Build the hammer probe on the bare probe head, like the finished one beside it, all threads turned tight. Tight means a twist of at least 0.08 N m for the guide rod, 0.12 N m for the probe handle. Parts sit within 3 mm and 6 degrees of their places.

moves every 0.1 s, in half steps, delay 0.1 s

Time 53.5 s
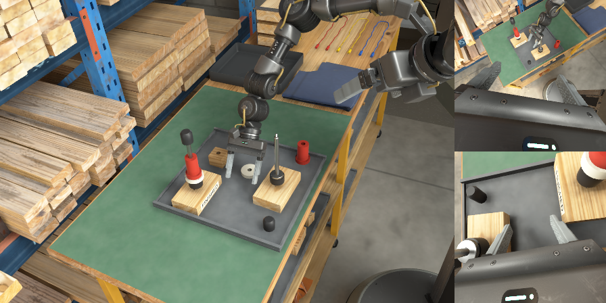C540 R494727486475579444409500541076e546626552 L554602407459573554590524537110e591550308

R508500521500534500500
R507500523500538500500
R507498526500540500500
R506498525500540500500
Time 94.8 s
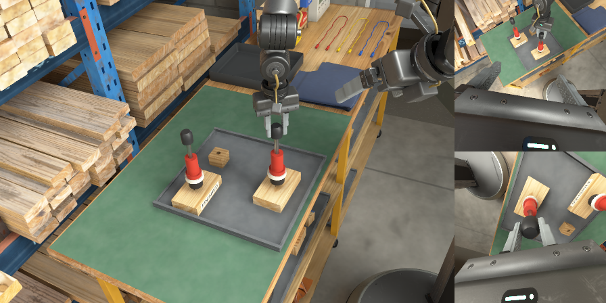C540 R521681481500600500402500482033e536581533 L554602407459573554590524537110e591550308

R496504502500502500500
R500504500500508500500
hold
R501504503500500500500
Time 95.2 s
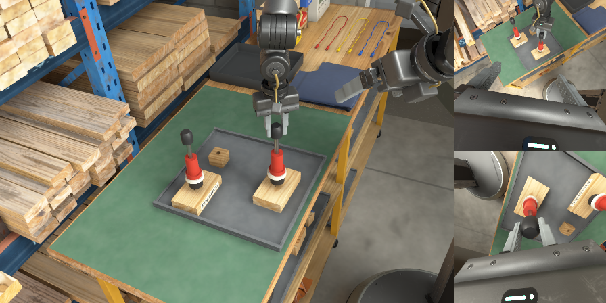C540 R521681482500600500401500484033e536581533 L554602407459573554590524537110e591550308

R502504501500494500500
R503504499500494500500
R503504499500500500500
R506504499500506500500
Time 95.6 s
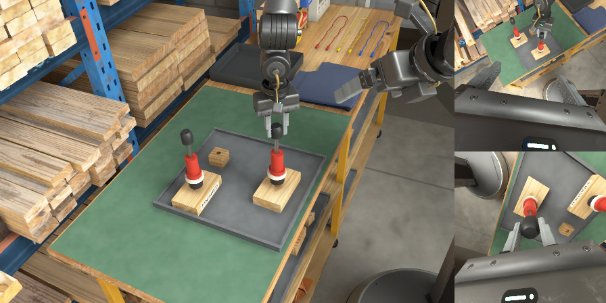C540 R521681482500600500402500482033e536581533 L554602407459573554590524537110e591550308

R504504498
R504504498501500498500
R503504495501494498500
hold
